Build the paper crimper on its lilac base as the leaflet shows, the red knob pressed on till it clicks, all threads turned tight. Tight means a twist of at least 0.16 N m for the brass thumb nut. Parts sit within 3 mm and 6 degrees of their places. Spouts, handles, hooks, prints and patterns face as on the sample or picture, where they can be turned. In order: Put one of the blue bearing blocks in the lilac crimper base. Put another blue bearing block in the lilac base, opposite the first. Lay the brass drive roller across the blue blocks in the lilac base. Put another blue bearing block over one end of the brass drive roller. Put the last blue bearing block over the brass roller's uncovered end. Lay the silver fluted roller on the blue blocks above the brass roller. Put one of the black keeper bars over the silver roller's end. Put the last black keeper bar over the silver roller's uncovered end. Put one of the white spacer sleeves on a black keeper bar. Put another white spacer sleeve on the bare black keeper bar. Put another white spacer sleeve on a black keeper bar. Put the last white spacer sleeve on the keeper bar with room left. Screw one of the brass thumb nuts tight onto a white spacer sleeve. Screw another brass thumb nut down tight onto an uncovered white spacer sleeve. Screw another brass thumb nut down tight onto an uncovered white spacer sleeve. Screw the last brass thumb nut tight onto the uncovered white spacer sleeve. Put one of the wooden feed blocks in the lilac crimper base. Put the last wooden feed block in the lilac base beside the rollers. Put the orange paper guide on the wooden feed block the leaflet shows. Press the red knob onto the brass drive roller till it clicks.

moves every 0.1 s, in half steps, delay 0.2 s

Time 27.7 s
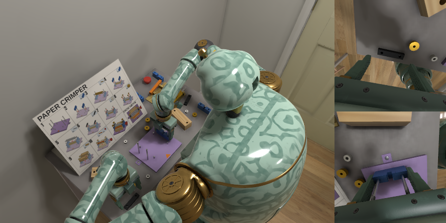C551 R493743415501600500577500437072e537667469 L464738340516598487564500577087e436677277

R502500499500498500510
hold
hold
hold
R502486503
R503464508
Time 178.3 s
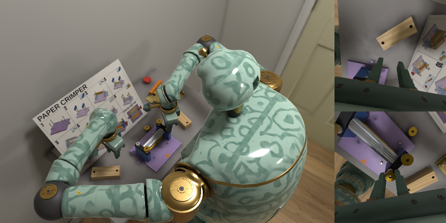C551 R498726411500600501492499600021e538662470 L446723378501600500423501564033e426658308

R501498497498616501500e496474498
R501498497498614501500
R501498497498614501500
R501498497498614501500
R501498497498614501500
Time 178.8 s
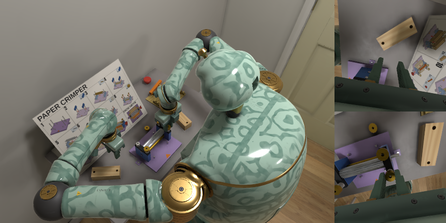C551 R498726411500600501582500557021e537654469 L445723378501600500423501564033e426658308

R501500497497616499500
R501500497497616499500
R501500497500614500500
R501500497500614500500
R501500497500614500500
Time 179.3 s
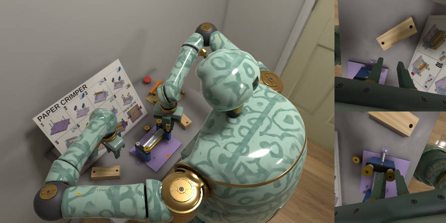C551 R498726411500600500591500459021e535646467 L446723378501600500423501564033e426658308

R501498497500614500500
R501498497500614500500
R501498497498614501500e498472489
R501498497498614501500
R501498497500614500500
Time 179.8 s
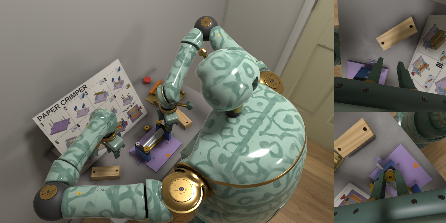C551 R498726411500600500511500401021e534637464 L445723378501600500423501564033e426658308

R501500497500614500500
R501500497500616500500
R501500497498616501500
R502500496498616501500
R502500496500614500500
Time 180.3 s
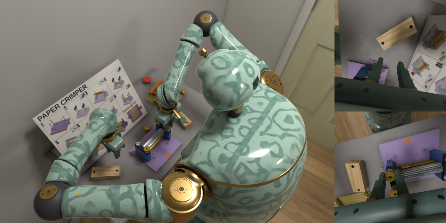C551 R498726411500600500421500438021e532628459 L445723378501600500423501564033e426658308

R502498499500600500500
R501498502500580500500
R501498502500546500500
R503498501500518500500
hold
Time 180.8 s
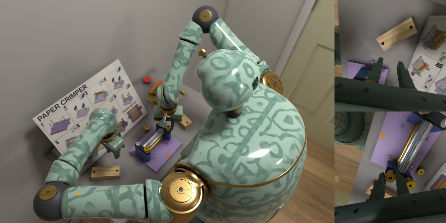C551 R498726411500600500401500510022e530621452 L445723377501600500423501564033e426658308

hold
R503498501500472500510
R500498500500442500500e506524523
R500498500500414500500
R500500500500398500500
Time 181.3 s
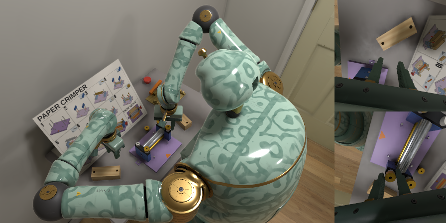C551 R498726411500600500400500500031e531622453 L445723377501600500423501564033e426658308

R500500500500390500500
R500500500500390500500
R501500502500390500500
R502500499501390502500
R502500499501390502500
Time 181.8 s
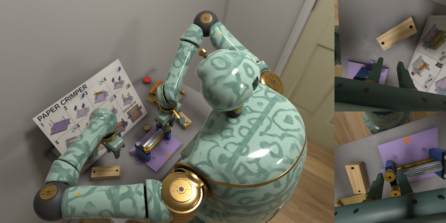C551 R498726411500600500448500414031e533632461 L445723378501600500423501564033e426658308

R502498499502390499500
R500498500502390499500
R500500500500390500500
R500500500500390500500
R500500500500390500500
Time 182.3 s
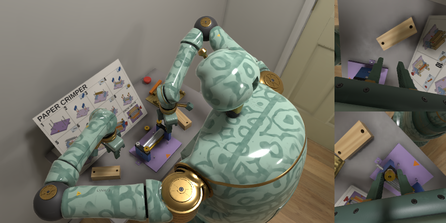C551 R498726411500600500535500406031e534638464 L445723378501600500423501564033e426658308

R502500499500390500500
R502500499500390500500
R502498499500390500500
R500498500501390502500
R502500499501390502500
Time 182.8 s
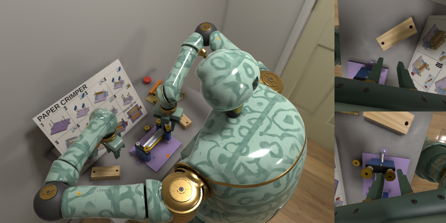C551 R498726411500600500599500488031e536648468 L445723378501600500423501564033e426658308

R502500499500390500500e507538507
R500500500500390500500
R500500500500390500500
R502500499500390500500
R500498500500390500500
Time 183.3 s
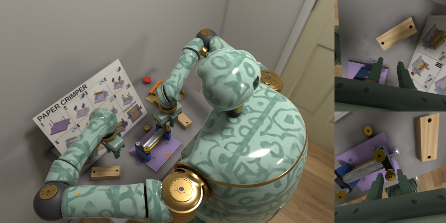C551 R498726411500600500564500577031e537657470 L445723378501600500423501564033e426658308

R500500500501390502500
R502500499501390502500
R502500499500390500500
R500498500500392500500
R500500500500406500500
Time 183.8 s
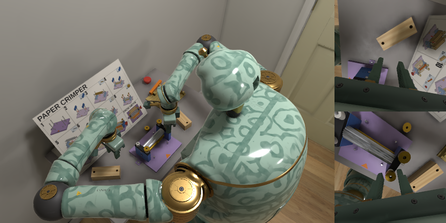C551 R498726411500600500471500596031e539664470 L445723378501600500423501564033e426658308

R502500499500432500478
R502498499500486500500
R501498497500540500500
R501498497500582500500e496482501
R502498496500606500500
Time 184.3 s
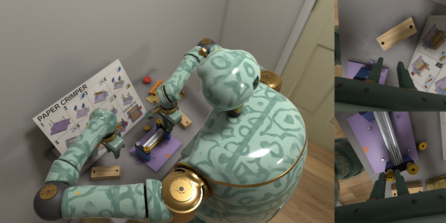C551 R498726411500600500440500580022e539667470 L445723378501600500423501564033e426658308

R503498498500616500500
R503498498500616500500
R502498496498616501500
R502498496498616501500
R502498496499616498500
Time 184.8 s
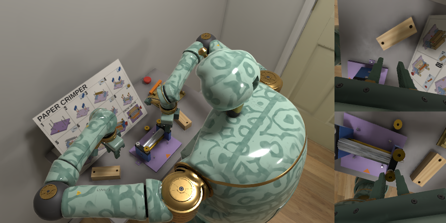C551 R498726411500600501532500595023e538659470 L445723378501600500423501564033e426658308

R501498494499616498500
R499498496500616500500
R499498498500616500500
R500498500500618500500
R500498500500616500500e497474495
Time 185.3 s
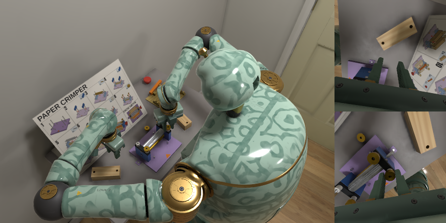C551 R498726410500600500595500531024e536652469 L446723378501600500423501564033e426658308

R500498500500616500500
R500498500500616500500
R503498501500616500500
R502498499500616500500
R502498499500616500500
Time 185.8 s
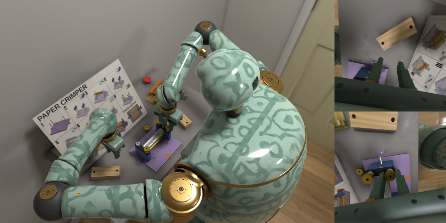C551 R498726411500600500568500427023e535643466 L445723378501600500423501564033e426658308

R502498499498616501500
R503498498498616501500
R503498498500612500500
R501498497500596500500
R501498497500576500500
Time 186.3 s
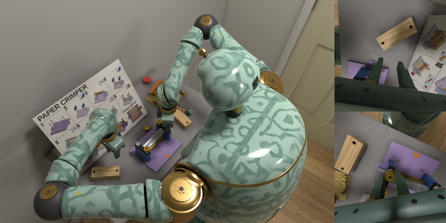C551 R498726411500600500473500404023e533634462 L445723378501600500423501564033e426658308

R501498497500546500500
hold
R501498497498504501500
hold
hold
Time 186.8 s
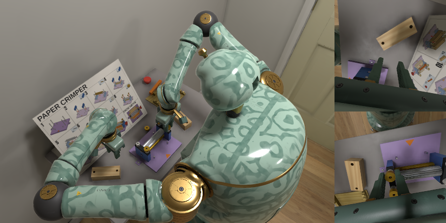C551 R498726411500600501440500420023e532631460 L445723378501600500423501564033e426658308

R501498497500532500500
R501498497500560500500
R499496498500548500500
Re502502503
hold
